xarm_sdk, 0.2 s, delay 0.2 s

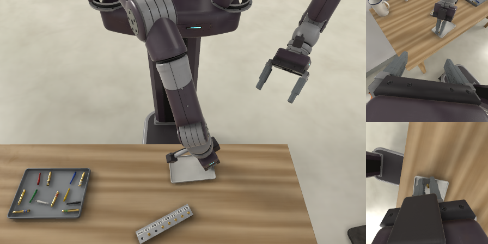R 462 122 20, -15 27 -95, 90 44 -1, 17. L 308 319 176, 62 -44 -65, -68 -72 -17, 94. Camera 819 28 720, -59 2 -81, 1 100 1
right.set_servo_cartesian([461.5, 122.1, 19.8, -179.2, -18.1, 115.7])
right.set_gripper_position(151)
left.set_servo_cartesian([307.9, 319.3, 176.1, -165.4, -48.0, -54.3])
left.set_gripper_position(850)

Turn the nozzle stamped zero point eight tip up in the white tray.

right.set_servo_cartesian([461.5, 122.0, 19.7, -179.1, -18.1, 115.7])
right.set_gripper_position(0)
left.set_servo_cartesian([308.1, 319.3, 176.1, -165.3, -48.0, -54.4])
